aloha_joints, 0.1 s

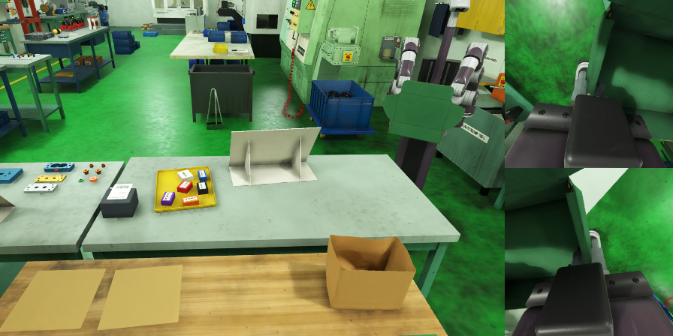R joints -9 23 7 101 -2 44 10, 472 -129 1030, 8 -1 -100, 0 -100 1, 13. L joints -10 25 2 105 -1 43 10, 468 121 1030, 8 0 -100, 0 -100 0, 13. Torso joints 715. Base. Camera 2357 84 1695, -75 -44 -49, -52 85 2
[-0.168, 0.440, 0.028, 1.834, -0.017, 0.756, 0.181, 0.14, -0.159, 0.395, 0.130, 1.761, -0.029, 0.775, 0.176, 0.14, 0.715, 0.000, 0.000, 0.000]

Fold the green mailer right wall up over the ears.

[-0.170, 0.439, 0.028, 1.834, -0.017, 0.753, 0.185, 0.08, -0.161, 0.396, 0.129, 1.758, -0.022, 0.779, 0.171, 0.07, 0.715, -0.021, -0.029, 0.038]
